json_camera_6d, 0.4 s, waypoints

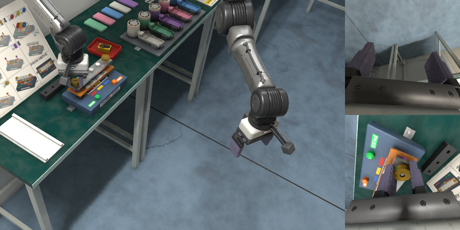R -336 -118 1266, -12 65 75, -99 -1 -15, 27. L 220 82 1044, -12 65 75, -87 29 -39, 94. Base. Camera 1022, 12 -65 -75
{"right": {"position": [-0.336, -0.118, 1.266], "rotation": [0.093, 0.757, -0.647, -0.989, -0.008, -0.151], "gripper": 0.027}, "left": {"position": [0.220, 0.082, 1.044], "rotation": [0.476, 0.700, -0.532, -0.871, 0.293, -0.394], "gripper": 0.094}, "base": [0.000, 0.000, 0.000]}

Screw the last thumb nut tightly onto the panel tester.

{"right": {"position": [-0.335, -0.118, 1.266], "rotation": [-0.315, 0.689, -0.652, -0.942, -0.311, 0.127], "gripper": 0.042}, "left": {"position": [0.221, 0.082, 1.044], "rotation": [0.476, 0.700, -0.533, -0.871, 0.294, -0.393], "gripper": 0.094}, "base": [0.000, 0.000, 0.000]}
